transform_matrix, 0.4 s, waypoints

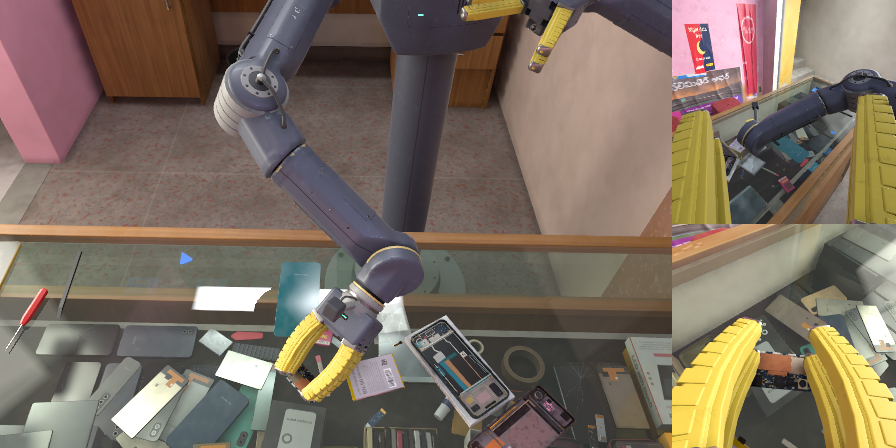R 779 -422 23, 48 -72 -50, -83 -56 0, 40. L 471 -66 412, 51 -86 -7, -84 -51 19, 110. Camera 1161 -427 798, -67 11 -74, 16 99 0
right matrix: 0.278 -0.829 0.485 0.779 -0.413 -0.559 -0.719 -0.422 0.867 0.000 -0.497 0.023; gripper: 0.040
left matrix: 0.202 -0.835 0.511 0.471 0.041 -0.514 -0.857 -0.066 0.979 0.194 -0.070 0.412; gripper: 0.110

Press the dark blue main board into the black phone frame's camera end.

right matrix: 0.270 -0.839 0.473 0.777 -0.417 -0.544 -0.728 -0.421 0.868 -0.001 -0.497 0.049; gripper: 0.038
